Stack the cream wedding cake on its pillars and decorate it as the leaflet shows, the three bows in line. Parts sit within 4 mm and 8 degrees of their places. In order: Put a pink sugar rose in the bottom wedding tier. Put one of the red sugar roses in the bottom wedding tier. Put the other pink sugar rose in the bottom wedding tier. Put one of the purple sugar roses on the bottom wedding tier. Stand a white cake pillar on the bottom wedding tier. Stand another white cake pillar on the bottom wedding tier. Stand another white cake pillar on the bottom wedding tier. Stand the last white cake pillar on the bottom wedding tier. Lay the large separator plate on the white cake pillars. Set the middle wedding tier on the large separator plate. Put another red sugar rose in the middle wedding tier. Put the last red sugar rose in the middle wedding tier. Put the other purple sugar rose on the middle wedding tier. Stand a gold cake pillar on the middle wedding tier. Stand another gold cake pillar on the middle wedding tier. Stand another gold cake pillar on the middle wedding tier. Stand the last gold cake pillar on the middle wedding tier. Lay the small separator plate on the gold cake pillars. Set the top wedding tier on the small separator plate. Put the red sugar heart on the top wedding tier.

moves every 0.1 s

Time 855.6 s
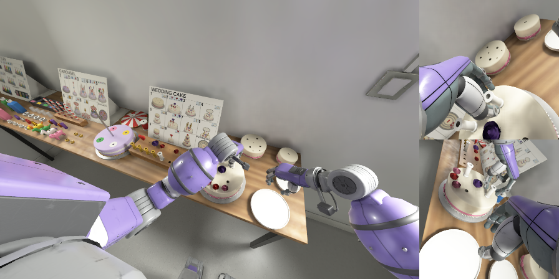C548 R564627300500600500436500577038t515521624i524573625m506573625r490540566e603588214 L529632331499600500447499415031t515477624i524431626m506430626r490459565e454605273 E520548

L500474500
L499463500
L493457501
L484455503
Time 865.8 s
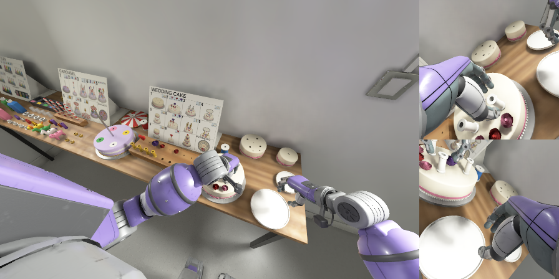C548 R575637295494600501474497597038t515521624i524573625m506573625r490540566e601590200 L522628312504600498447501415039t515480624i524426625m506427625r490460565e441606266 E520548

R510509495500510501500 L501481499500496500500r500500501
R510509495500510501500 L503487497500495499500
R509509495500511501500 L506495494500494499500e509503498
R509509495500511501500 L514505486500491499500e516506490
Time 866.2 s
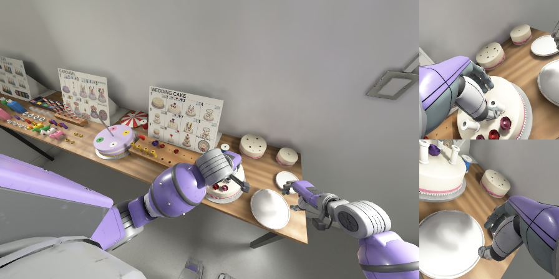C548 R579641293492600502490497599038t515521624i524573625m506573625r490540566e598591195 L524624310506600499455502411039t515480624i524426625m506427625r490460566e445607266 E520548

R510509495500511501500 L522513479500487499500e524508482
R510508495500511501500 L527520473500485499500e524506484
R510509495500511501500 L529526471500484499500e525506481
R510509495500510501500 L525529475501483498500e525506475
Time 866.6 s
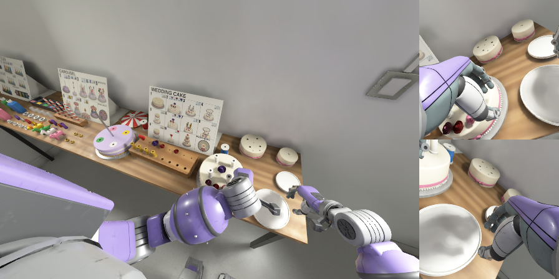C548 R584645291491600504507497600038t515521624i524573625m506573625r490540566e594593191 L536633299508600500477502403039t515480624i524426625m506427625r490460566e455610258 E520548

R509508496501510501500 L521529479501483498500e523504473
R507507496500509501500 L515530484500483498500e519502480
R506506496500507501500 L510528489500484498500e513500494
R505505498500505500500 L505522494500488499500e507499502
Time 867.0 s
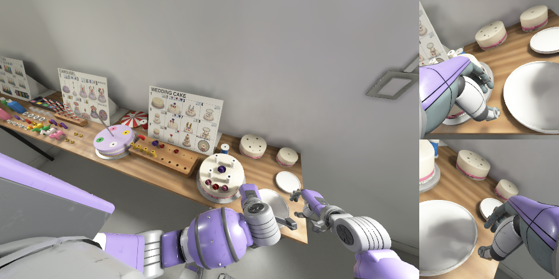C548 R587648289490599505519497598038t515521624i524573625m506573625r490540566e590595189 L542646293510599503502503400039t515480624i524426625m506427625r490460566e464611251 E520548

R504503499500504500500 L502514499501492499500e504499504
L500507500
hold
hold
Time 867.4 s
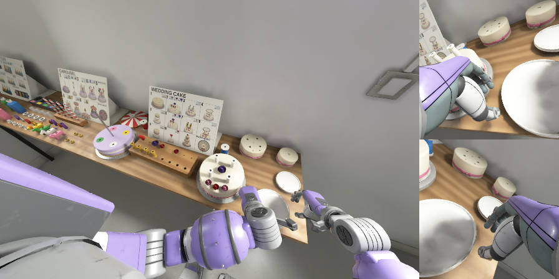C548 R588648289490599505522497598038t515521624i524573625m506573625r490540566e589596188 L542648293510599504507504400039t515480624i524426625m506427625r490460566e465610252 E520548

R499505501 L500505500499500500500
R499510501 L500511500
R499515501500499499500 L500516500
R500518500 L500518501
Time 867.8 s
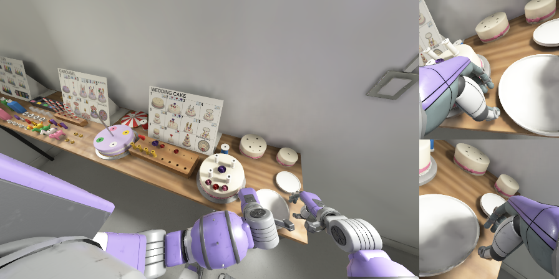C548 R587654289490599505521497598038t515521624i524573625m506573625r490540566e588597189 L542654293510599504507503400039t515480624i524426625m506427625r490460566e464610251 E520548

R500515500 L500515500
R499510500 L500510500
R497506500 L503506500e501499505
R495502501 L505502500e503499509
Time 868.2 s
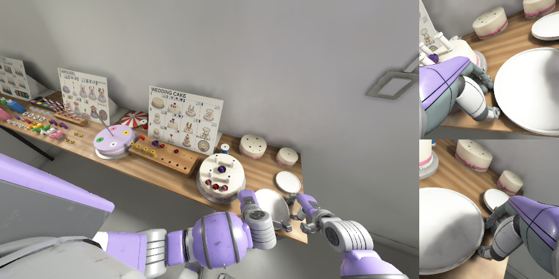C548 R587658290490599505521497598038t515521624i524573625m506573625r490540566e586598189 L543658293510599504507503400039t515480624i524426625m506427625r490460566e465610252 E520548

R495500501 L505500500e503498509
R496499500 L504500500e502498507
R496500500 L504499499e502499505
R495501500 L504499499i500501500e502500502
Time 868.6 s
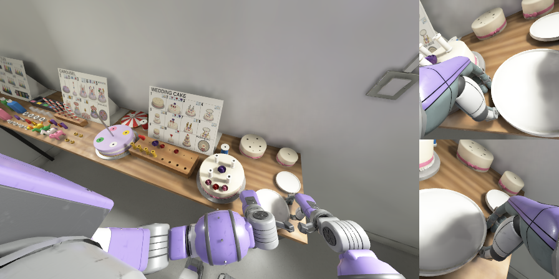C548 R585658290491599505521497598038t514521624i523573625m506573625r490540566e585599189 L544658293510599504507503400039t513480624i523426625m506427625r490460566e466610255 E520548

R495499500500499500500i501500500 L504499499500501499500t502499500
R496498500 L504498499
R496494500500499501500t502499501 L504493499
R496487500t503499501 L504485499t504499500i502502500
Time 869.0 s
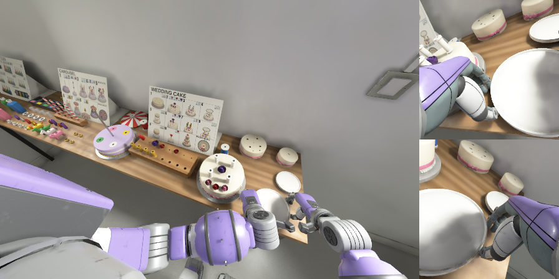C548 R585655290491599505520497598038t513520624i523574625m506573625r490540566e586598189 L545656293510599504507503400039t513480624i522426625m506427625r490460566e466610255 E520548

R495478501i502499500 L503476500
R494470501500500501500 L502468501
R491462503 L499461503499502500500t504499500i502502500
R486459506500500501500t504500500i502499500 L495458506t505499500e500498511
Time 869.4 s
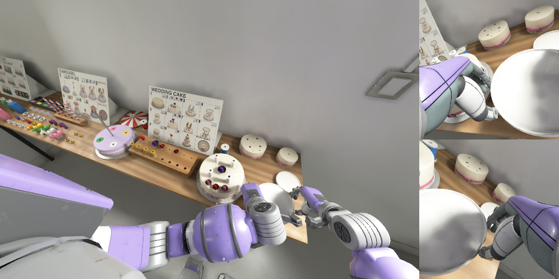C548 R584641291491599505521497598039t513520625i523574625m506573625r490540566e588597189 L543642294510599503506502400038t514480624i523426625m506427625r490460566e466610256 E520548

R481460510 L490458510i502503500e497497514
R476462514 L484460513500501499500t505499500e493497514
R470469517500500501500 L479468517500502499500i502503500e488498514
R465473520t505500500i502499500 L474472520t505499500e484498515
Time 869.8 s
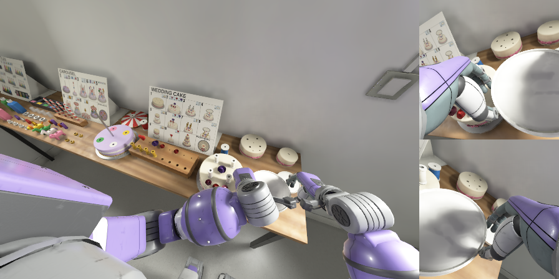C548 R574626297492599506523497597039t514520625i523574625m506573625r490540566e588599198 L534627301510599503505503400039t514480624i524426626m506427625r490460566e462609262 E520548

R462480522 L471479522e479497514
R461485524 L470485524e476496511
R459491525500500501500 L468490524500502500500t505498500e474497505
R457495526t505500499 L467494524
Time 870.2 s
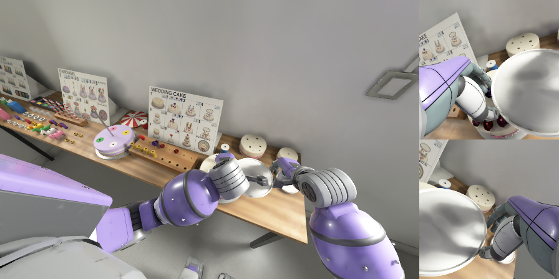C548 R559621307491599505524497597039t514520624i523574626m506573625r490540566e580604213 L518621311510599503504503400039t515480624i524426626m506427625r490460566e451607266 E520548

R457497526i503498499 L466498525
R457499526t506500500 L466499525t505498500
R458502525i502498500 L467502524
R459504524t503500500i501500500e486497529 L470503523t506498500
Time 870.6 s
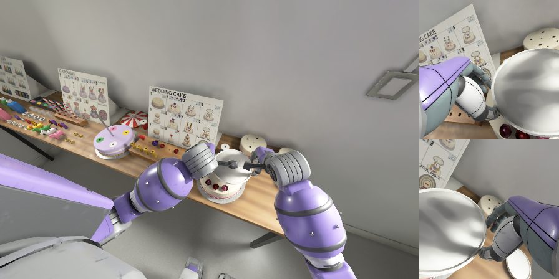C548 R543621318491600505524497597039t515520624i524573625m506573625r490540566e569606227 L502622322510599503504502400038t514480624i524426626m506427625r490460566e436604267 E520548

R467506518t501505500i499498500m500497500r500500499e499494524 L477506518500502499500
R477508512t501507499i499497499m500496499r500500497e503494515 L487507512
R486506506e502497508 L495505505i502503499
R492501502501500501500t503504500i501496500m500499500r500500497e500499503
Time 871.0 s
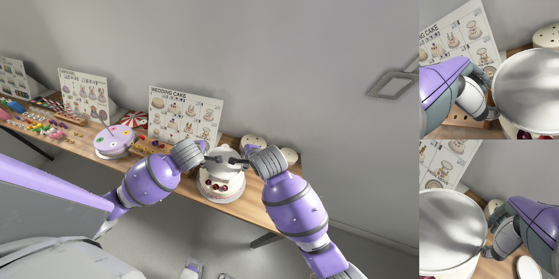C548 R536624323492600505524497597034t512523623i522574625m506570624r490540564e569604235 L496624327510599503503502400038t516480625i524427625m506427625r490460566e428601267 E520548

Rt503501500i501497500m500501500r500500497 Li501503499
R495499500t503500500m500502500 Lt504497500
Rt503500501i501497500r500501499 L504500499
R495502499t503500501i502498500m500502501r500501501 L503502499
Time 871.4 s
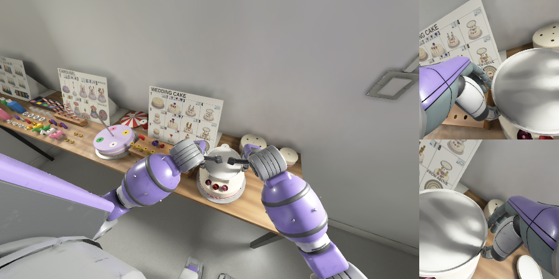C548 R536624323492599506525496597036t512522624i522575625m506572624r490541561e569604235 L496624327510599503503502400038t516480625i524427625m506427625r490460566e428602267 E520548

R494504499t503500501r500500502 L503504499t503497499
R494506499 L503504498
R494506499500499502500t503499500r500500502 L503504498i501502500
R495504500 L503504498
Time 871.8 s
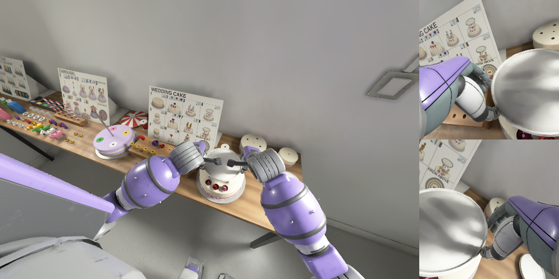C548 R536626322491599506525497597037t512522624i522575625m506573625r490541563e569604233 L495626327510599503503503400038t515480624i524427625m506427625r490460566e428602266 E520548

R495503500r500500501 L503503499500501500500
R495503500 L503503499
R495503500 L504503499
R495503500t503500500r500500501 L504503499t503497500i500503500
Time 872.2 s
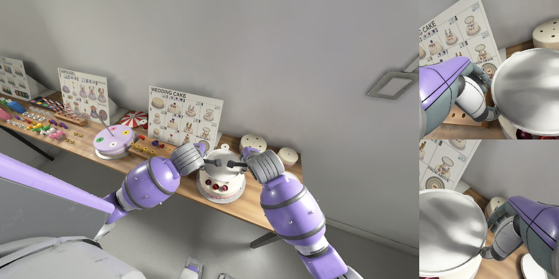C548 R536628322491599506525497597038t512521624i522574625m506573625r490541564e569605233 L495628327509600503503503400038t515480624i524427625m506427625r490460566e427602265 E520548

R495503500 L504503499
hold
Li501503500
Lt504497501
hold
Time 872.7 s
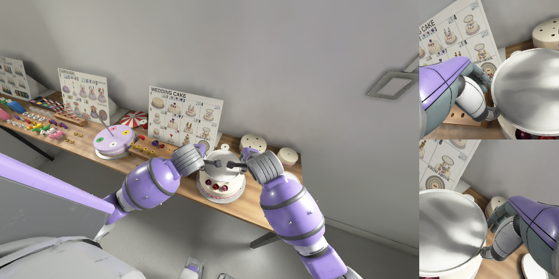C548 R536629322491599506525497597037t512521624i522574625m506573625r490541565e569605233 L495629327509600503503503400038t515480624i523427626m506427625r490460566e427602265 E520548

Li502503500
R496500500
R496502500 L503502499
R496504500 L503504499t505498499e499499501
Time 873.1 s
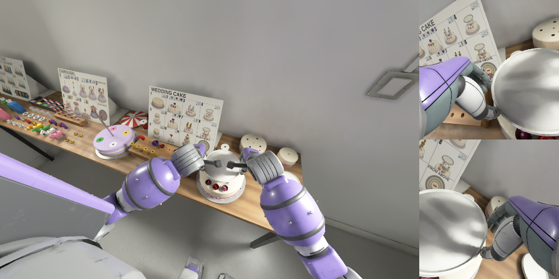C548 R536629322491599506525497597037t512521624i522574625m506573625r490541565e569605232 L495629327509600503503503400038t515479625i524426626m506427625r490460566e427602265 E520548

R497503500500499500500
R498501500 L502500500t504498499i501504499
R499500500 L502501500500500500500
R500500500501500499500 L501501500
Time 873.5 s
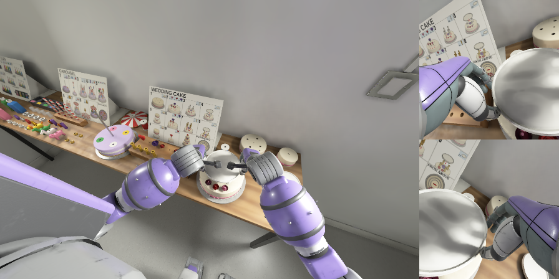C548 R536630322491599505525497597037t513521624i523574625m506573625r490541565e569605232 L495630327509600503504503400038t516480624i524428625m506427625r490460566e427602265 E520548

R502500500 L500500500
R503500499 L498500500
R505500499 L495500500t501498500i500502500
R508501500 L493498501i499500500
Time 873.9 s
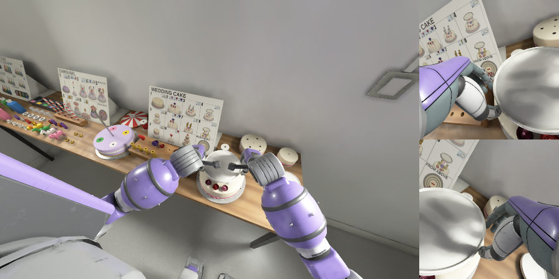C548 R538630322492599506525496597037t515521624i524573625m506573625r490541565e570605231 L494630327510600503503503400035t518478624i525430625m506427625r490460566e426601265 E520548

R509502503500501501500t500499500m500501500r500499501 L495490501500501499500t498501500i499498500
R511502508500502501500 L500480502500502499500t497502500i499497500
R515503514501503501500i500501500r500500501 L507471509501503498500
R520505519502504501500 L515468517502504497500
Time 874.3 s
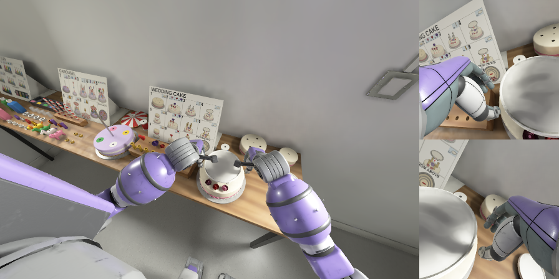C548 R543631326491599507527496596038t515520624i524573625m506574625r490540566e572604233 L494622329512599504501504400037t516479624i524427625m506427625r490460566e426600268 E520548

R524506522503504502500 L525479525502505497500
R526507524504505502500 L532491533501505497500e527497528
R527507525504505502500 L536503536501505497500e528497525
R527506526503505502500 L536511537502504497500
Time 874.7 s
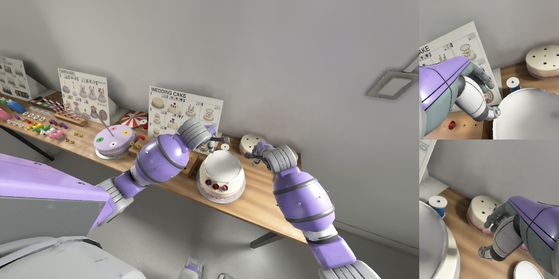C548 R554634336488599512534492594039t514520624i524574625m506574625r490540566e573602236 L507617342516599504493506400038t515479624i524427625m506427625r490460566e437599280 E520548

R527507525503505502500 L535515536502504497500
R527507524503506501500 L535515536502504497500
R527507525503506501500 L536516537502504497500
R527506526504505502500 L535517537502503497500
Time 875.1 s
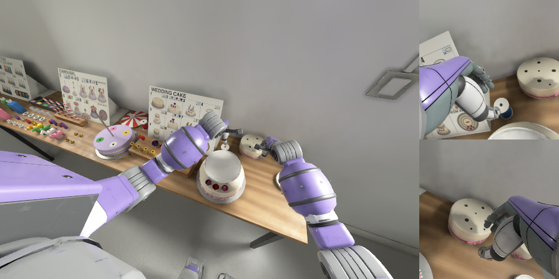C548 R566637348487598517542490590039t514520624i524574625m506574625r490540566e574599243 L523623358520598505487508401038t515479624i524427625m506427625r490460566e451597288 E520548

R527507525504505502500 L534519535502503497500
R527507524503506502500 L534521534502503497500
R524506522503505501500 L531525532503504497500
R520505519503504501500 L527528529503504497500
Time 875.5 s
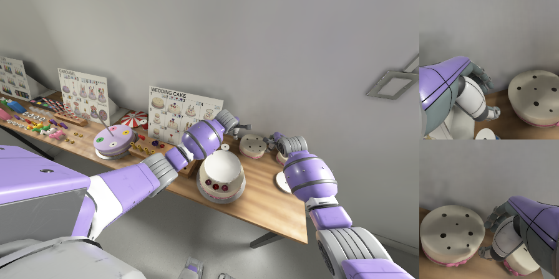C548 R577640359486596523549487586039t514520624i524574625m506574625r490540566e574594251 L538632373524597506482510402038t515480624i524427625m506427625r490460566e467591294 E520548

R514504513502503501500 L517526519502503497500
R509502508501502500500 L508520508502503497500
R505500504 L502512502
L500504501
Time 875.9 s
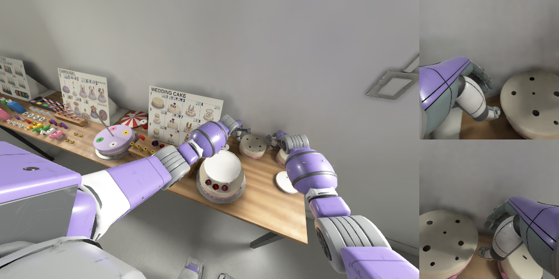C548 R582641363486596525552486584039t514520624i524574625m506574625r490540566e574591255 L543641379528596507478513403038t515480624i524427625m506427625r490460566e474587297 E520548

R500500500
hold
R499502500t501503500i500497500m500497500 L500502500t500497500i500502500m500503500
R499507500i499498500m500498500 L500507500i500501500m500501500
